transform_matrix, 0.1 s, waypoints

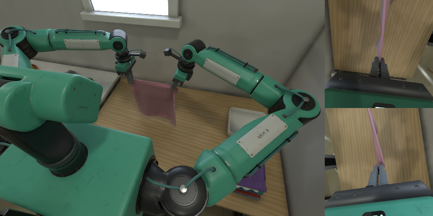R 548 -112 316, 0 37 -93, 100 -1 -1, 4. L 547 107 309, -1 -6 -100, -100 2 1, 3. Base. Camera -28 -255 871, 60 22 -77, 28 -96 -5
right matrix: 0.011 1.000 -0.003 0.548 0.929 -0.009 0.370 -0.112 0.370 -0.007 -0.929 0.316; gripper: 0.004
left matrix: -0.015 -1.000 -0.013 0.547 -0.998 0.016 -0.064 0.107 0.065 0.012 -0.998 0.309; gripper: 0.003
base: 0.000 0.000 0.000

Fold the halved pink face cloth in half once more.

right matrix: -0.006 1.000 -0.005 0.551 0.928 0.007 0.371 -0.116 0.371 -0.002 -0.928 0.311; gripper: 0.000
left matrix: -0.005 -1.000 -0.004 0.549 -0.999 0.005 -0.045 0.106 0.045 0.003 -0.999 0.311; gripper: 0.000
